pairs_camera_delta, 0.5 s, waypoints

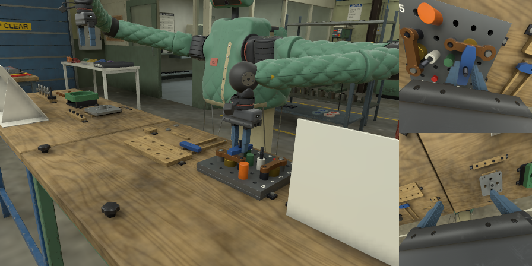R -487 -392 1260, -1 95 31, -64 -24 73, 110. L 123 41 878, -2 95 30, -68 -23 69, 28. Base. Camera 382, 1 -95 -31

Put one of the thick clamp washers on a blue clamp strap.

R: position x=+0 y=+0 z=+0 rotation rx=+0.0 ry=+0.0 rz=-0.1 | L: position x=+0 y=-8 z=-2 rotation rx=+0.1 ry=+0.0 rz=+0.0 grip=+15 | base forward=+0 left=+0 turn_left=+0.0
